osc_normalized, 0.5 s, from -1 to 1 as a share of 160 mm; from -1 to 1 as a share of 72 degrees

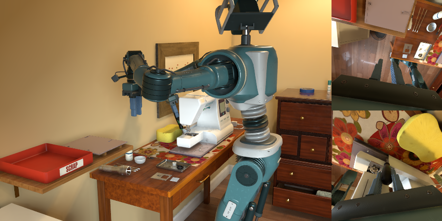R 514 -295 944, -29 -15 -94, 66 -74 -9, 25. L 357 329 1098, 0 0 -100, -1 -100 0, 23. Base. Camera -393 1389 1382, 49 -85 -21, -87 -50 -2

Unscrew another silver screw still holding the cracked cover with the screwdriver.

[0.011, 0.005, 0.034, 0.000, 0.000, 0.000, 1.00, 0.000, 0.000, 0.000, 0.000, 0.000, 0.000, 0.58, 0.000, 0.000, 0.000]
